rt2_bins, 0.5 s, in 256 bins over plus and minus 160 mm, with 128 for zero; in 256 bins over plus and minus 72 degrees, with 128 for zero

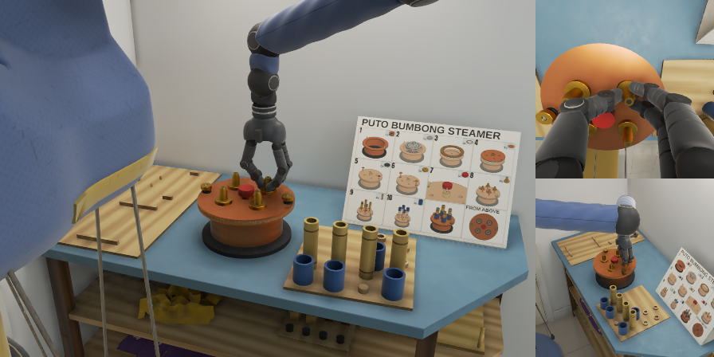R 728 -75 140, -1 -3 -100, 9 -100 3, 7, tips 0 -14 175, 15 16 176, -15 16 176. Base. Camera -397 -613 696, 83 39 -40, 43 -90 0

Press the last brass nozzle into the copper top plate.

0 128 128 134 128 128 128 246 128 108 139 128 142 134 128 142 134 128 128 128
